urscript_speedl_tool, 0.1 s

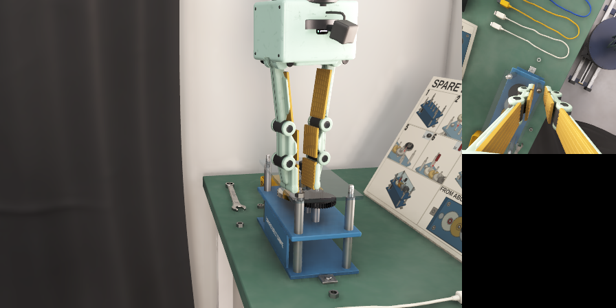R 101 206 680, 1 100 0, -90 1 -43, 24. Base. Camera 370, 0 25 97, 100 0 0

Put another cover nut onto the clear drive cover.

speedl(in_tool([0.001, 0.003, -0.088, 0.01, -0.01, -0.80]), a=5)
rq_move(220)
set_base([0.000, 0.000, 0.00])
